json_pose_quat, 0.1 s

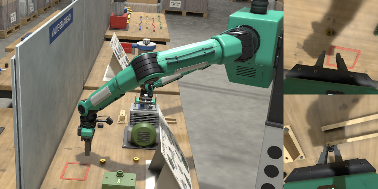R 589 -75 22, 0 0 -100, -93 -36 0, 20. L 627 474 67, 0 0 -100, -38 92 0, 35. Base. Camera -214 1908 933, 36 -87 -34, -91 -41 6
{"right": {"position": [0.589, -0.075, 0.022], "rotation": [0.002, 0.824, -0.567, 0.000], "gripper": 0.020}, "left": {"position": [0.627, 0.474, 0.067], "rotation": [0.001, -0.195, 0.981, -0.002], "gripper": 0.035}, "base": [0.000, 0.000, 0.000]}

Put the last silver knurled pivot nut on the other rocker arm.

{"right": {"position": [0.590, -0.075, 0.027], "gripper": 0.000}}
